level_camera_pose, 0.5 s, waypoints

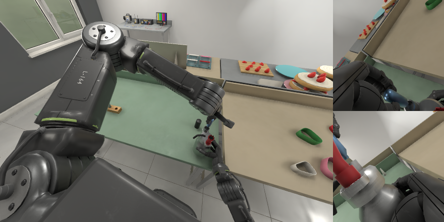R 179 514 244, -67 20 71, 73 -1 69, 66, tips 14 0 104, 18 78 105, 4 79 105, -10 79 102, -22 76 91. L 179 368 277, 0 100 0, -69 0 -72, 11, tips 13 -28 104, 20 -53 105, 5 -49 104, -8 -35 50, -18 -34 46. Base. Head 27 48. Camera 1395, 0 75 67, 100 0 0
R545629311433520571573499569066t500500500i500500500m500500500r500500500l500500500 L545592319500600500431500428011t500500500i500500500m500500500r500500500l500500500 B500500500 E500500

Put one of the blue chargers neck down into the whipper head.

R545629311433520571573500569051t498550487i498469497m499485499r501492501l500498501 L545596319500600500431500428000t502491497i499507498m500502499r500499498l500500497 E496500
